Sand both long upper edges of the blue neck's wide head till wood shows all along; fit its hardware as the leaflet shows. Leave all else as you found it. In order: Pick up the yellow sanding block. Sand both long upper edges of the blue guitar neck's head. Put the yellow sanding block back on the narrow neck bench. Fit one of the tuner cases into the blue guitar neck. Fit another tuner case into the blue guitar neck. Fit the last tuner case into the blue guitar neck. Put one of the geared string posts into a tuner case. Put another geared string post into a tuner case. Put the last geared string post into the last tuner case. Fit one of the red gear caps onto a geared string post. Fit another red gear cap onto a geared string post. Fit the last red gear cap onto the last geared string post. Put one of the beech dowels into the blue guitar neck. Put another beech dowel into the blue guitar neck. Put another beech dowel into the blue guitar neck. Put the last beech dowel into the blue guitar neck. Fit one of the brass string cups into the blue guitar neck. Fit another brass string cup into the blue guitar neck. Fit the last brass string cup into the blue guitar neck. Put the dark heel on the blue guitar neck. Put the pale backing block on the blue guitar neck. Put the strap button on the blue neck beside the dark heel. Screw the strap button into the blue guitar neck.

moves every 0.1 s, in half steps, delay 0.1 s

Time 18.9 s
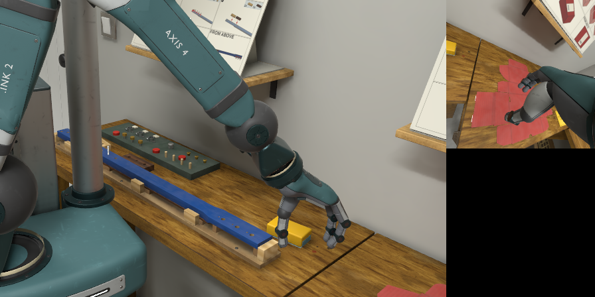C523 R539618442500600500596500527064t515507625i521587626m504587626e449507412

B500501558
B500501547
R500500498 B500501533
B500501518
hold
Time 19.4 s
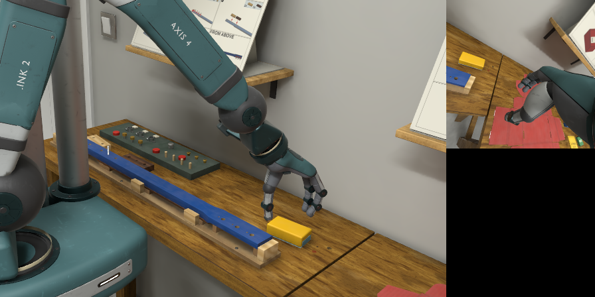C523 R536618456500600500592500539064t515507625i521587626m504587626e450507416

R500500498
hold
hold
hold
B500500500 E504500
E517500
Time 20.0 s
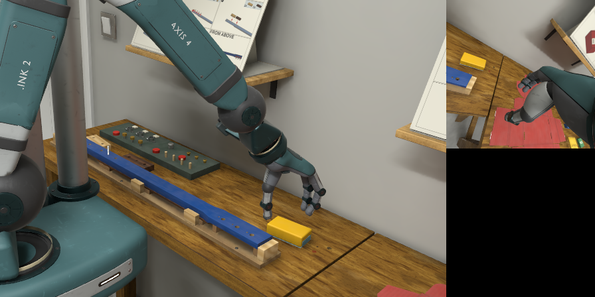C523 R536618456500600500592500538064t515507625i521587626m504587626e450507416

E539499
E565498
E592498
E617497
E640497
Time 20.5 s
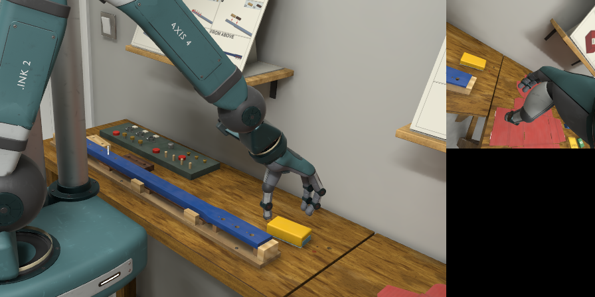C523 R536618456500600500592500538064t515507625i521587626m504587626e450507416

E658496
E672496
E680495
E684495
E683496
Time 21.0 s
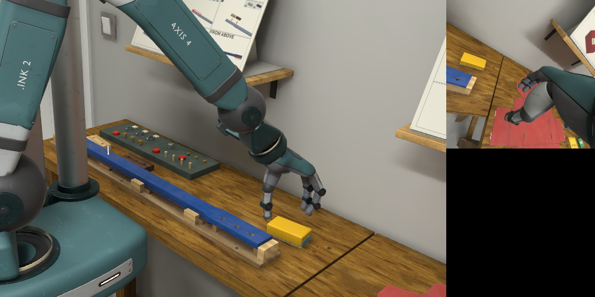C523 R536618456500600500592500539064t515507625i521587626m504587626e450507416

E677496
E665496
E649496
E629497
E605498
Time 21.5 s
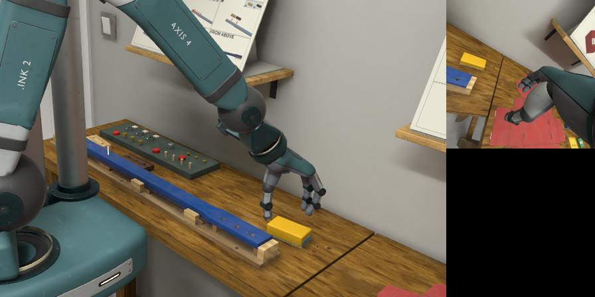C523 R536618456500600500592500539064t515507625i521587626m504587626e450507416

E579498
E549499
hold
hold
hold
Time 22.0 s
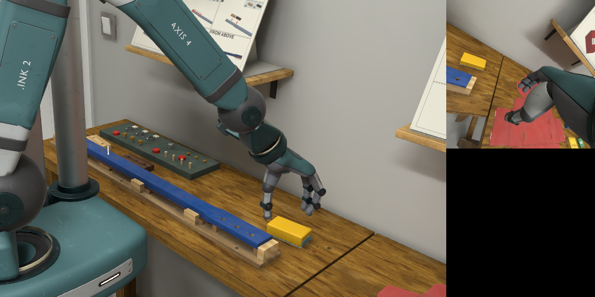C523 R536618456500600500592500539064t515507625i521587626m504587626e450507416

hold
hold
hold
R506510514499494499500
R514524532497490497500
R526540554494482497500
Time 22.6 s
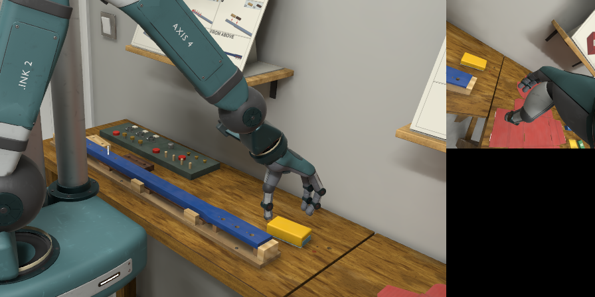C523 R537621459501600499591500542064t515507625i521587626m504587626e453508418

R532550571493478496500
R535558582493476496500
R535558585494476495500
R535560585493474493500
R535560585493474493500
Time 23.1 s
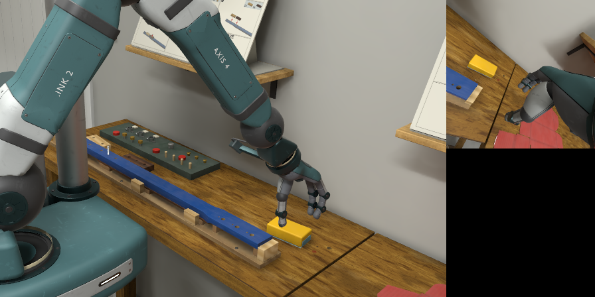C523 R546635478505600493580500560064t515507625i521587626m504587626e470518431

R535560585494476492500
R535558585494478492500
R534556584496478493500
R531554578496480493500
R520542560497486494500
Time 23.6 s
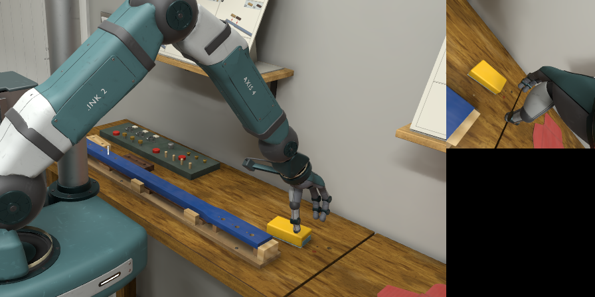C523 R556651500513598488566501575064t515507625i521587626m504587626e482534445

R507530539498490496500
R498514520
hold
hold
hold
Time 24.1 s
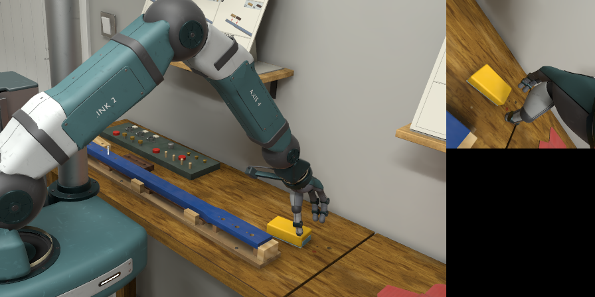C523 R556654504514598488564500577064t515507625i521587626m504587626e484538448

R492496512501498501500
R482494522
R471494533503496503500
R464496538503496503500
R467500535503496503500
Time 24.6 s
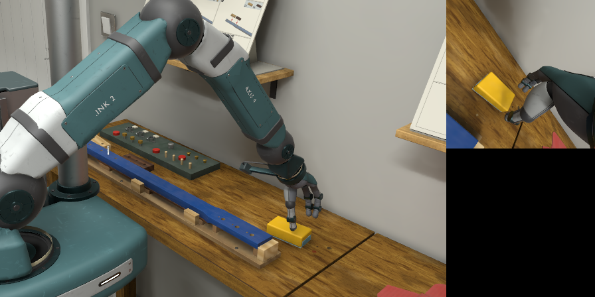C523 R551653510513599490562500579064t515507625i521587626m504587626e481538451

R477504525501496501500
R488506513
hold
hold
hold
